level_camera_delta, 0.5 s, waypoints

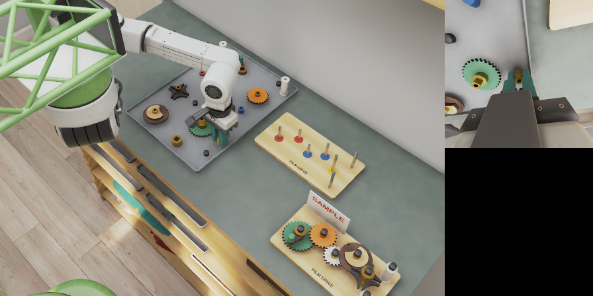R -23 1065 836, 0 100 0, 71 0 -70, 18. Base. Camera 1916, -1 80 60, 100 2 0

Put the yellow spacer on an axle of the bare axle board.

R508484497500500500483 B500500500
